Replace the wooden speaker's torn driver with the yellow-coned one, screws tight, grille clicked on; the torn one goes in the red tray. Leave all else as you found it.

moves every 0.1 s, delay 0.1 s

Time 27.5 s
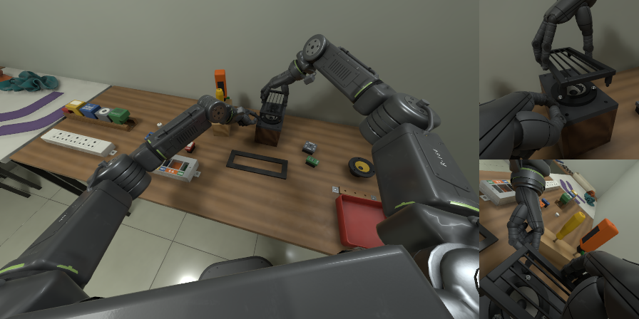C553 R531589385500600500404500529074t513497605i517583605m503584605r489583602l476579590e578554311 L510604364556582484470502405000t527434579i524407602m505466554r492468549l481468546e428580294

hold
R500492485e515495494 L492493501i494508502
R502485471 L485481503
R504479459 L484465503i494507502
R505479456 L488455501i501499500
R503483467 L493464499i505494499
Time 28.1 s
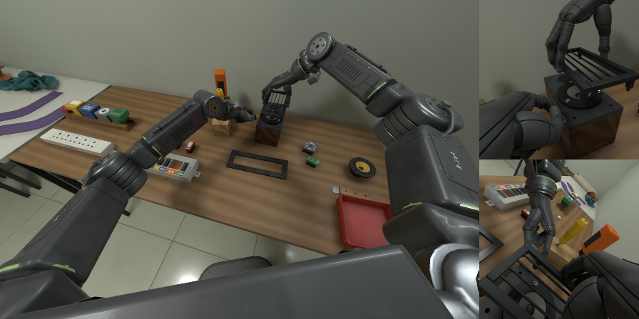C553 R532584376500600500404500529074t513497605i517583605m503584605r489583602l476579590e589552305 L507598365555582483470500404000t527434579i518414604m505466554r492468549l481468546e425576295

R501491481 Li505494498
Li504496498
R499499498t500554489r501490501
L499499499i501499500
hold
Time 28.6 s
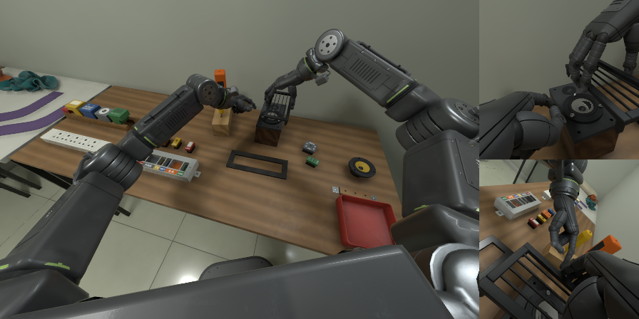C553 R532582370500600500404500529074t512497605i517583605m503584605r489584602l476579590e592551303 L505591365555582483471500404000t527434579i524408602m505466554r492468549l481468546e425573296

hold
hold
L498499499
R499498499
hold
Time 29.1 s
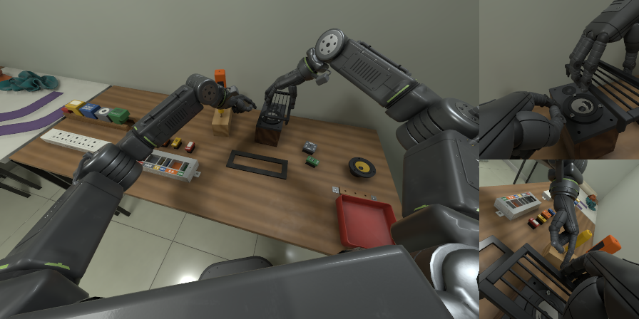C553 R532581370500600500404500529074t511497604i517583605m503584605r489584602l476579590e592551303 L505591365555582483471500404000t527434579i524407602m505466554r492468549l481468546e425573296

R500498498 L499499498
hold
hold
Rt503554490
B500501497
B500502488
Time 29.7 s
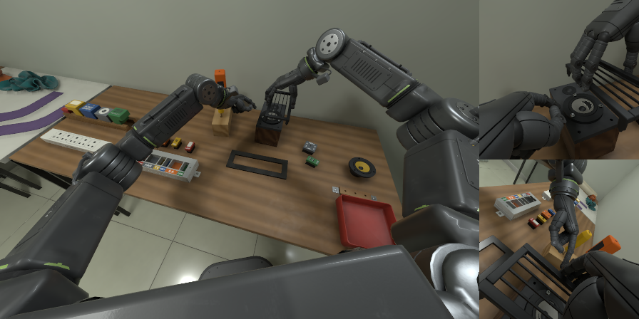C553 R533581370500600500404500529074t511497605i517583605m503584605r489584602l476579590e593551302 L505591365555582483471500404000t527434579i524407602m505466554r492468549l481468546e425573296

B500504475
B501507462
B501509450
B501511440
B501512432
